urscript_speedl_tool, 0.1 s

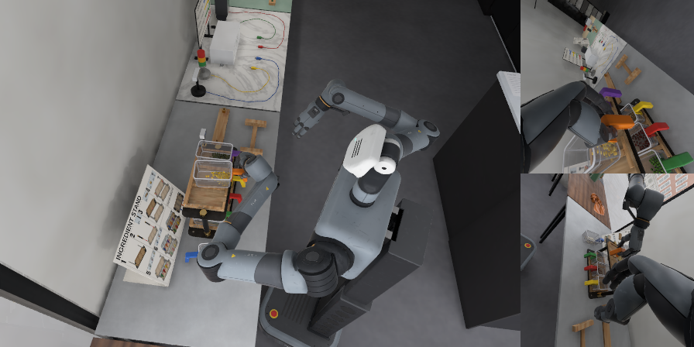R 229 1082 924, -22 95 22, -70 0 -71, 44, tips 16 16 124, 26 77 125, 6 77 124, -13 41 66. L -12 1148 754, -34 94 0, 0 0 -100, 17, tips 16 -27 123, 25 -60 125, 6 -60 124, -14 -60 121. Base. Camera 1462, 4 84 55, 100 -5 0

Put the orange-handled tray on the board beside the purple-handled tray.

speedl(in_tool([0.000, 0.000, 0.000, 0.00, 0.00, 0.00]), a=5) # right
rq_move(138) # right
set_thumb([0.000, 0.000, 0.000]) # right
set_index([0.000, 0.000, 0.000]) # right
set_middle([0.000, 0.000, 0.000]) # right
set_ring([0.000, 0.000, 0.000]) # right
speedl(in_tool([-0.001, -0.037, 0.027, 0.11, -0.03, 0.25]), a=5) # left
rq_move(250) # left
set_thumb([0.000, 0.000, 0.000]) # left
set_index([0.000, 0.000, 0.000]) # left
set_middle([0.000, 0.000, 0.000]) # left
set_ring([0.000, 0.000, 0.000]) # left
set_base([0.000, 0.000, 0.00])
